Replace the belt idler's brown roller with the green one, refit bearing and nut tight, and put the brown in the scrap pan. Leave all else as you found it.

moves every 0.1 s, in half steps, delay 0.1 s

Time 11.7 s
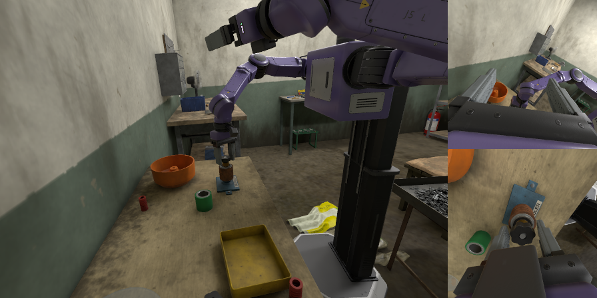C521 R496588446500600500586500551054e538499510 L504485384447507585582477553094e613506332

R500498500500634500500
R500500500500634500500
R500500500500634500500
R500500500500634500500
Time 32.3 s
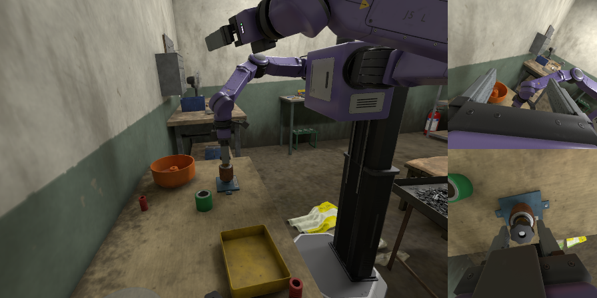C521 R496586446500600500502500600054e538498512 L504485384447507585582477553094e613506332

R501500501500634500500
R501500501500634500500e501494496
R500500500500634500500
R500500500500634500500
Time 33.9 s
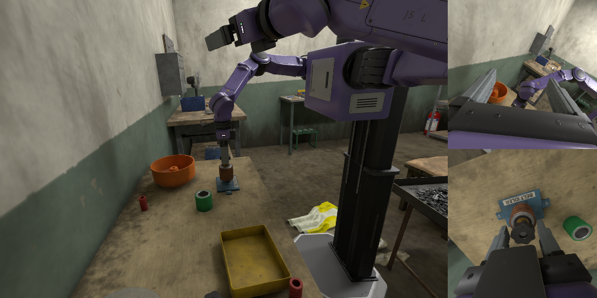C521 R496586446500600500489500401054e539495509 L504485384447507585582477553094e613506332

R500500500500634500500
R500500500500634500500
R500500500500634500500
R500500500500634500500e506488486
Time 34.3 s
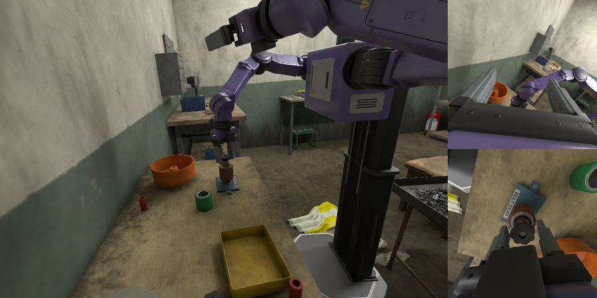C521 R496586446500600500421500439054e540494508 L504485384447507585582477553094e612506332

R501500501501634499500
R501500501500634500500
R501500501500626500500
R500500500500588500500
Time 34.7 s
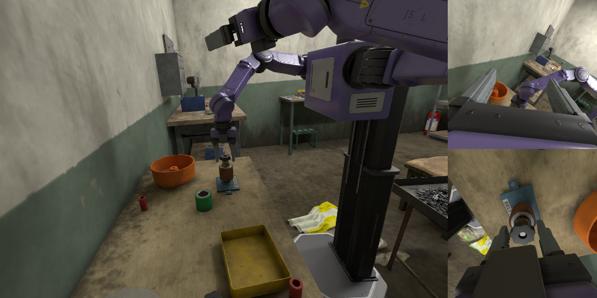C521 R496587446500600500403500525054e541492505 L504485384447507585582477553094e613506332

R500500500500546500500
hold
hold
hold
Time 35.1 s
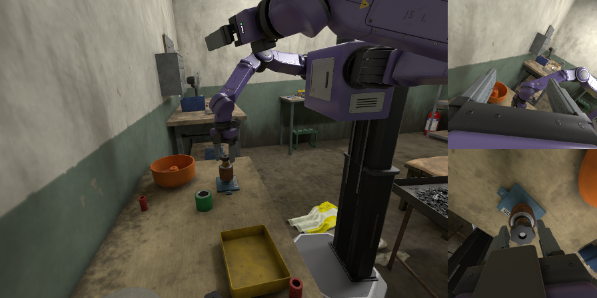C521 R496587446500600500415500553054e541492505 L504485384447507585582477553094e613506332

R500500500500494500460
R500500500500482500460
R500500500500444500460
R500498500500406500490
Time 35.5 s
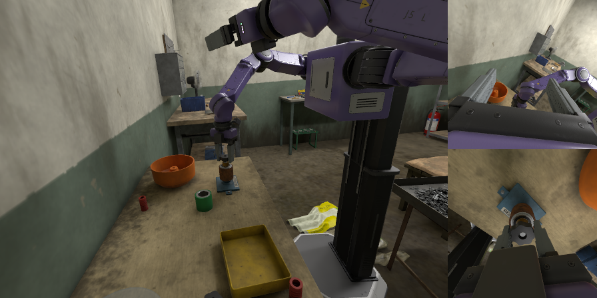C521 R496587446500600500409500543042e541492505 L504485384447507585582477553094e613506332

R500498500500378500490
R500498500500368500490
R500498500500366500500
R501498501500366500500e497504506
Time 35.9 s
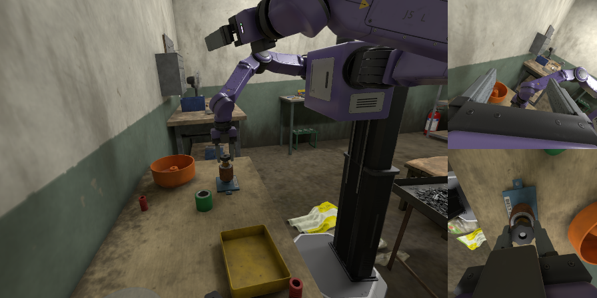C521 R496587446500600500402500479042e540493507 L504485384447507585582477553094e613506332

R501498501500366500500
R501498501500372500500
R501498501500410500500
R501498501500454500500e499502504 Le497512500
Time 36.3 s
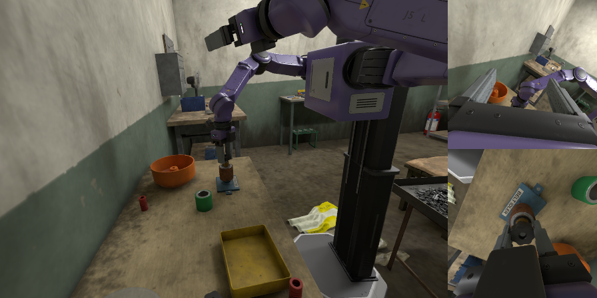C521 R496587446500600500446500416042e540494508 L504485384447507585582477553094e613506332

hold
Re500500500 Le492522500
hold
Re500500500 Le492522500
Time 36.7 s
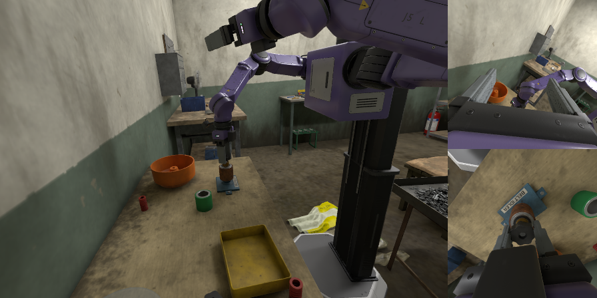C521 R496587446500600500456500410042e540495509 L504485384447507585582477553094e612508332

Le493518501
Le489526503
hold
Le493522501
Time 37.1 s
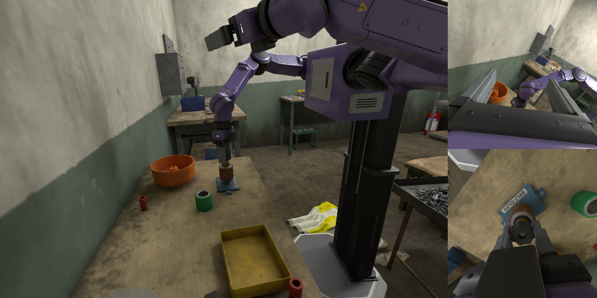C521 R496587446500600500456499410042e540495509 L504485384447507585582477553094e611512332

Le493522501
Le489528503
Le489526503
R501498501500480500500 L493508501499498499500
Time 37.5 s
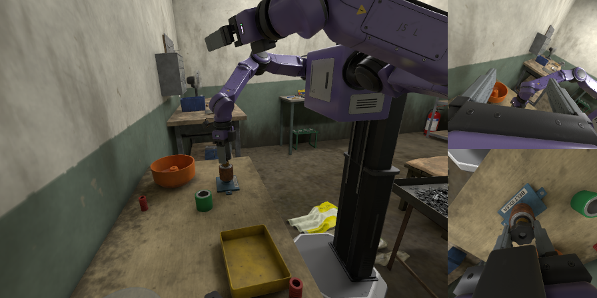C521 R496587446500600500456500410042e540495509 L504485384447507585582477553094e608517333

R501496501500438500500 L476528499496494496500
R501496501500396500500 L453554493493488493500
R501496501500372500500 L432580489487482490500
R501496501500366500500e499502501 L419598488484480487500
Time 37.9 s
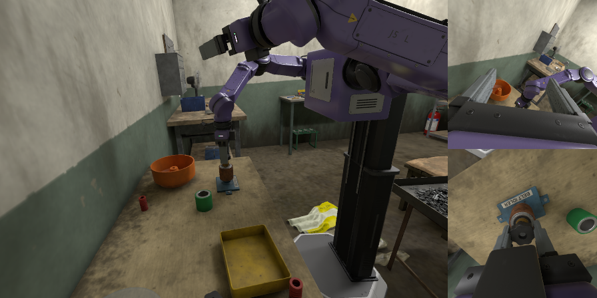C521 R496586446500600500493500400042e539495509 L498491383444511582579476557094e607517332

R501496501500366500500 L412606489483478486500
R501496501500366500500 L414612488483476486500
R501496501500366500500 L416616488483474486500
R501494501500366500500 L425622491480472486500
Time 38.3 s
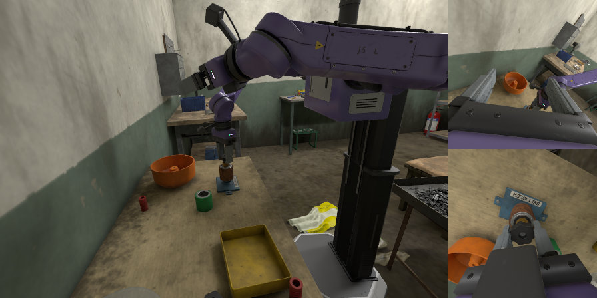C521 R496586446500600500575500434042e539497510 L482512381435525572567476570094e601508332

R501494501500366500500 L436628493479472485500
R501494501500366500500 L452634497479470485500
R501494501500366500500 L469636497479468482500e465462510
R501494501500366500500 L484634504477468480500
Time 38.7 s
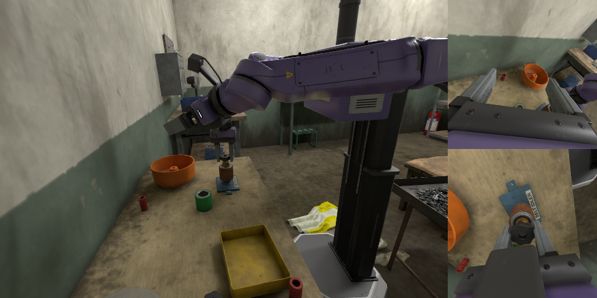C521 R496586446500600500600500498042e539498510 L473532380428537558554479581094e595503333

R500494503500366500500 L501626510476466479500e454404527
R500494503500366500500 L517622511476466479500e430368554
R500492503500366500500 L534618508474464480500e413346583
R500492503500364500500 L547616504473464479500e399360605
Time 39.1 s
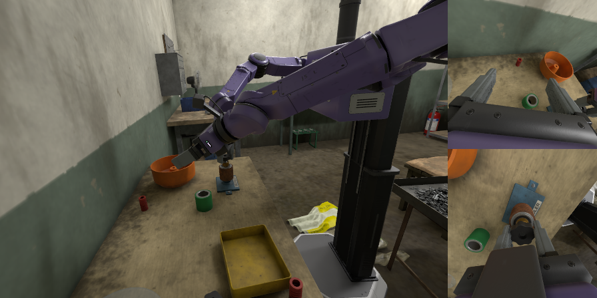C521 R496586446500600500571500571042e538498511 L473554382424553538535485592094e587489337

R500492503500364500500 L559616508473464479500
R500492503500366500500 L561602510477468480500
R500492503500366500500 L557582511482474485500
R501494501500386500500 L541554507487482490500
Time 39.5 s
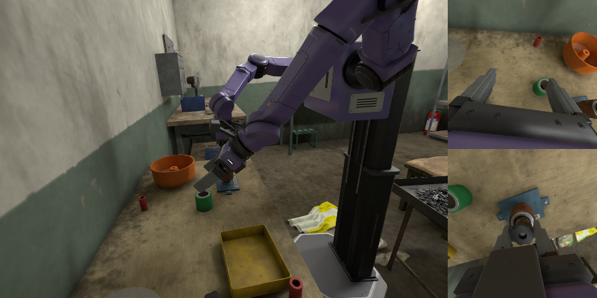C521 R496586446500600500498500600042e538499511 L482573383426566513515496599094e570469355

R500500500500428500500 L523528506
hold
L501502501
hold
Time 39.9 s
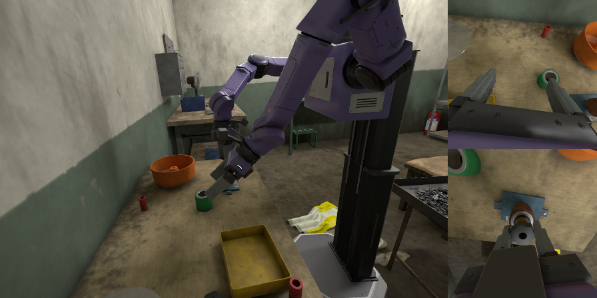C521 R496585446500600500457500590042e538499512 L486578384428569506509500600094e563467364

hold
hold
hold
L500498503
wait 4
